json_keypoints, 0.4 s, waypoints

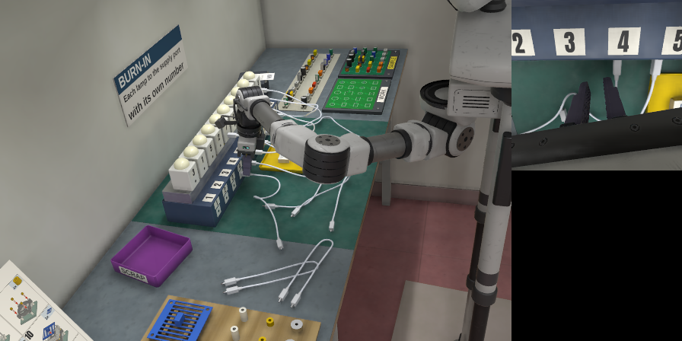R 773 31 76, 17 4 -99, 23 -97 0, 20. Base. Camera 210 1192 926, 35 -75 -56, -93 -34 -13
{"arm": {"points": [753.2, 25.7, 193.8, 768.6, 50.3, 75.7, 777.7, 11.6, 75.5]}, "base": [0.0, 0.0, 0.000]}

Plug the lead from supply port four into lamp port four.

{"arm": {"points": [719.2, 86.6, 202.6, 720.7, 115.5, 84.4, 747.8, 86.4, 84.4]}, "base": [0.1, 0.0, 0.000]}
